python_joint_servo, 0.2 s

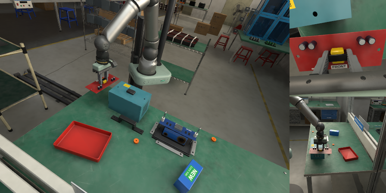R joints 47 17 -19 119 9 45 -109, 227 -376 161, 1 1 -100, 61 -79 0, 37. Torso joints 511. Base. Camera 949 -491 662, -67 39 -63, 37 91 17
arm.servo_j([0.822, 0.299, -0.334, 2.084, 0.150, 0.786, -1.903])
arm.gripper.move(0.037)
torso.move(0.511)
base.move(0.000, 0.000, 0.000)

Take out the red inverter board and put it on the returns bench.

arm.servo_j([0.892, 0.379, -0.307, 2.103, 0.187, 0.686, -2.039])
arm.gripper.move(0.000)
